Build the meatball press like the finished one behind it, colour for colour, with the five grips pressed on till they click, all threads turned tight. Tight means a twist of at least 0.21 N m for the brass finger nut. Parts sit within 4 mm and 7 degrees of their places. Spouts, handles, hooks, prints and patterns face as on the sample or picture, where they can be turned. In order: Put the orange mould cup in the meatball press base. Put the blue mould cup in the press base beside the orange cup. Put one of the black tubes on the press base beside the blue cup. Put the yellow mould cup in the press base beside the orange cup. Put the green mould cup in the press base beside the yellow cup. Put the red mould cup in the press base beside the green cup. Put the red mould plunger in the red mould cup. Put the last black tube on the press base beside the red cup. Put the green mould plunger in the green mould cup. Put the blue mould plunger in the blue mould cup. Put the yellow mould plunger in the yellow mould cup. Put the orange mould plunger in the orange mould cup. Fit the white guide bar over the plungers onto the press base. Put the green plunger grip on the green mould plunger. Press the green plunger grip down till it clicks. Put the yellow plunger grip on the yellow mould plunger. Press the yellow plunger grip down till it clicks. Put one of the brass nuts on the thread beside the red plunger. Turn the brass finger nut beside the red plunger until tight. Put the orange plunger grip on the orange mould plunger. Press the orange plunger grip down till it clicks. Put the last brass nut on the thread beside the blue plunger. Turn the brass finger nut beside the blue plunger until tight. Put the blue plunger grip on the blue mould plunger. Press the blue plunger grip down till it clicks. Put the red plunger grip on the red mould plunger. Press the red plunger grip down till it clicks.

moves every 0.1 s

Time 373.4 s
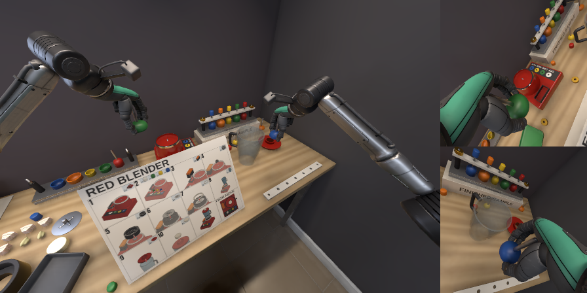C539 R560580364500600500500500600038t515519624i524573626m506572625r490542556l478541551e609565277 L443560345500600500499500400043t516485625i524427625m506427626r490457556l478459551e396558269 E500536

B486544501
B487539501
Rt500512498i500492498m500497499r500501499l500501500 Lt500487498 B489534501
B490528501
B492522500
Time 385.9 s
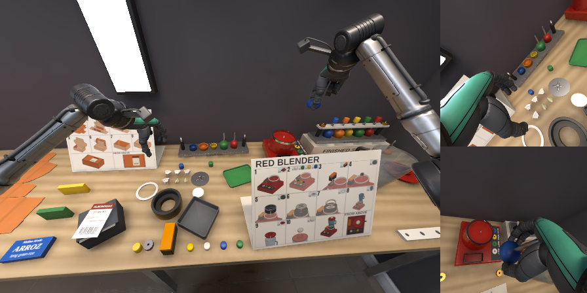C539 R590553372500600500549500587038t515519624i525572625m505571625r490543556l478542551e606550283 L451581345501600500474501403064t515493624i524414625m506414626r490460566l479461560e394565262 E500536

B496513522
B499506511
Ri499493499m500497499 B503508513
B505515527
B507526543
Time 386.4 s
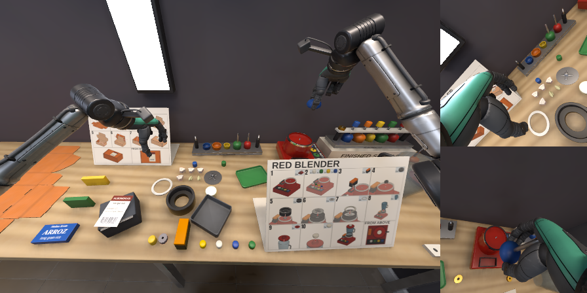C539 R590553372499600500549500587038t515519624i525572625m505572625r490543556l478542551e602550283 L450580345499600501474500403064t515493624i524414625m506414626r490460566l479461560e390565263 E500536

B508535557
B509542567
B509546575
B509547578
B509547578
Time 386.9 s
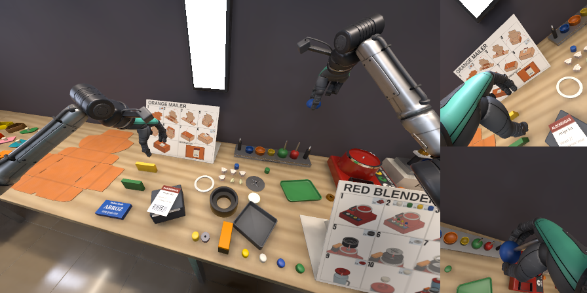C539 R590553372500600500549500587038t515519624i525573625m505572625r490543556l478542551e605550282 L451581345500600500474500403064t515493624i524414625m506414626r490460566l479461560e393565262 E500536

B509544574
B509540567
B508533556
B506525543
B504516527
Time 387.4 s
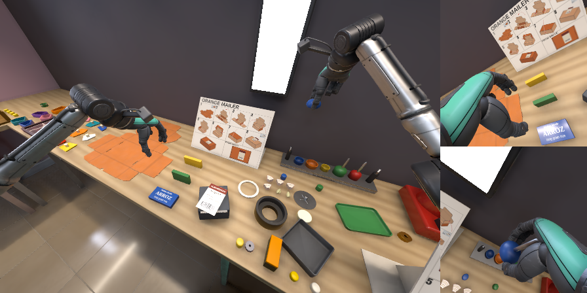C539 R590553372501600500549500587038t515519624i525573625m505572625r490543556l478542551e604550284 L451581345501600500474500403064t515493624i524414625m506414626r490460566l479461560e392565260 E500536

B502507512
hold
hold
hold
hold
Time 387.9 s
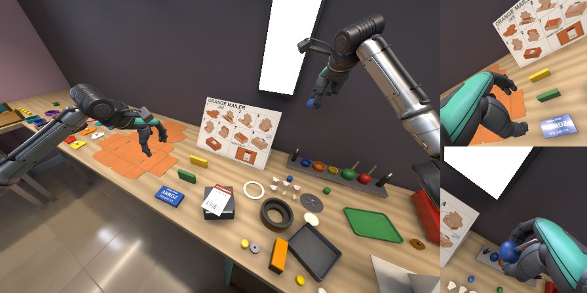C539 R590553372500600500549500587038t515519624i525573625m505572625r490543556l478542551e604550283 L450580345500600500474500403064t515493624i524414625m506414626r490460566l479461560e392565262 E500536

Rt502512498m501496499
hold
hold
hold
R501498496500503500500
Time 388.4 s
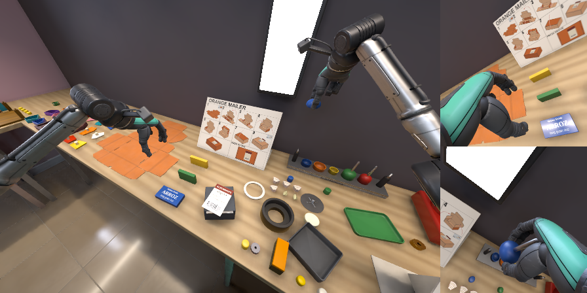C539 R590553372500600500549500587038t516519624i525573625m506572625r490543556l478542551e605550283 L451581345500600500474500403064t515493624i524414625m506414626r490460566l479461560e392565262 E500536

R501495492500507500500
R501492487501512501500
R502490484501516501500
R503491483501518501500
R502493483501518501500
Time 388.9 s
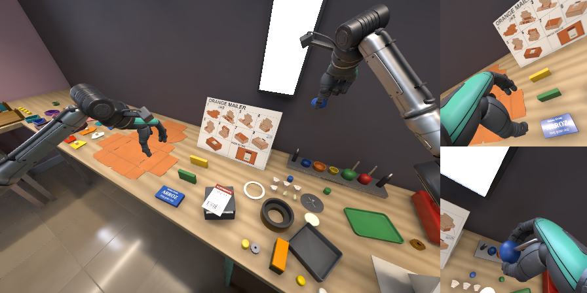C539 R591549366499600502566499575038t516519624i525573625m506572625r490543556l478542551e605550282 L451581345500600500474500403064t515493624i524414625m506414626r490460566l479461560e393565262 E500536

R501503481500515501500
R500516481500512501500e513502489
R499533487e516508484
R499545497e511515486
R499548514e499517496
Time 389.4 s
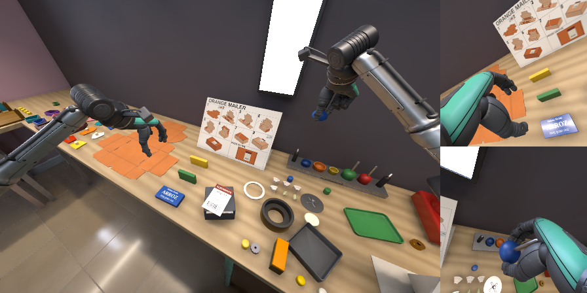C539 R590560359498600503578499563038t516519624i525573625m506572625r490543556l478542551e610554278 L451581345500600501474501403064t515493624i524414625m506414626r490460566l479461560e392565262 E500536

R503545529
R508544532500501500500
R514547525500502500500
R519549517500503500500
R522549512501503501500t502512498i498492498
